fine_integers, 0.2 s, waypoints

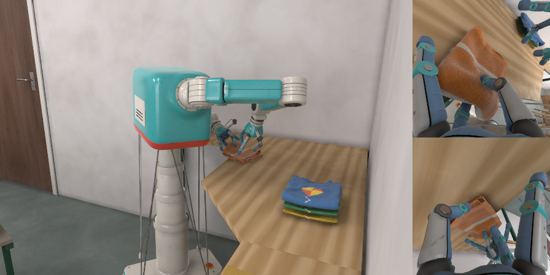R 344 -110 94, -4 36 -93, -52 79 33, 48, tips 0 -31 123, 90 0 114, 0 31 123, -96 0 109. L 358 56 43, 27 -82 -51, 15 -48 86, 4, tips 0 6 125, 87 0 115, 0 -11 125, -85 0 117. Base. Camera -415 -1393 564, 38 88 -28, 92 -39 0
34434,-11012,9388,-8220,29141,5649,4787,0,-3054,12341,8974,0,11402,0,3073,12317,-9631,0,10852,35811,5553,4327,20822,3219,1945,445,0,640,12469,8744,0,11521,0,-1145,12484,-8524,0,11707,0,0,0

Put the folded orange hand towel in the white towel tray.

34435,-11014,9387,-8219,29141,5649,4768,0,-3064,12339,9273,0,11113,0,3039,12308,-9586,0,10866,35804,5548,4334,20818,3217,1947,0,0,-2439,10031,8144,0,11821,0,2890,8835,-8024,0,12007,8,0,-2
